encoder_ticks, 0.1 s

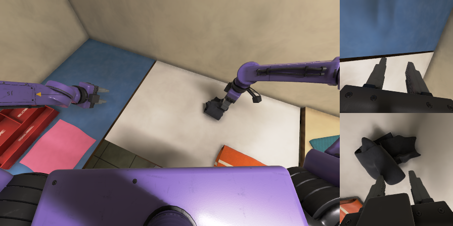R joints 124 47 25 107 -54 -58 2, 461 -298 855, -5 4 -100, 77 -64 -6, 52. L joints 155 46 -8 128 -135 -8 -14, 474 302 920, 52 -25 -82, 74 -35 57, 42. Torso joints 766. Base. Camera 112 -1 1461, 44 -1 -90, -2 -100 0
3464,2587,2336,3260,1435,1383,2073,52,3816,2569,1951,3509,514,1955,1884,42,766,0,0,2048

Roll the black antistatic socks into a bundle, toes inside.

3411,2595,2355,3231,1410,1393,1970,52,3816,2568,1951,3508,515,1956,1884,42,765,0,0,2048
